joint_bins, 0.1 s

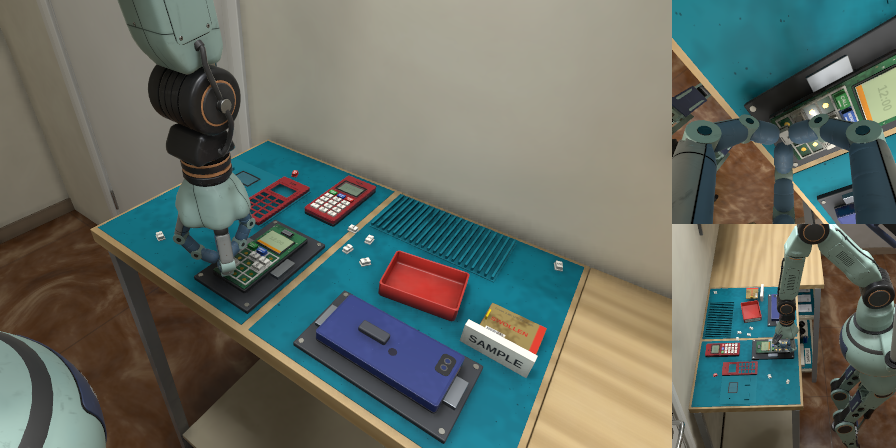R joints -2 29 136 1 9 61, 325 16 37, 1 1 -100, 50 -87 0, 10, tips 0 -13 133, 12 6 133, -11 6 132. Torso joints 310. Base. Camera 34 -376 471, 66 44 -61, 58 -81 4

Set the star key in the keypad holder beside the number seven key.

128 129 128 128 127 128 0 128 129 128 128 127 127 128 129 129 128 128 128 128
